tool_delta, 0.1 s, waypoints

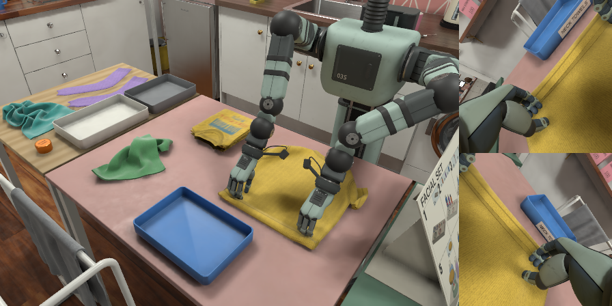R 42 721 779, -1 100 -1, -63 -1 -78, 19, tips 12 24 104, 17 56 105, 3 55 105, -10 54 102. L 208 720 647, -2 100 -1, 63 2 78, 18, tips 12 -24 104, 17 -55 105, 3 -54 105, -10 -55 102. Base. Camera 1534, 0 59 81, 100 0 0

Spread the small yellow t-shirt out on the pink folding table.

R499503502500500500518t501489500i501508500m500508500r500504500 L500496501500500500516t500509501i500493500m500493501r500495500 B500500500
